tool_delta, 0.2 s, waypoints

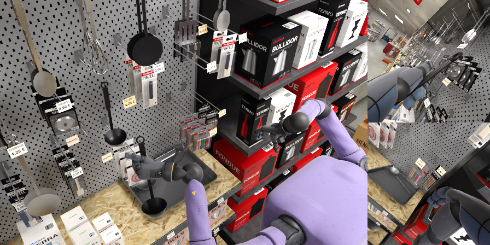R 343 941 931, 0 100 0, -61 0 79, 83, tips 17 -11 104, 26 92 107, 7 92 107. L -166 777 705, -70 12 70, 71 17 68, 0, tips 59 -81 68, 26 -20 52, 7 -20 52. Camera 2250, 0 66 75, 100 0 0

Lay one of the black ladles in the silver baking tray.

R500500500500500500500 L454502492488492513500t499500500i500496498m500497493
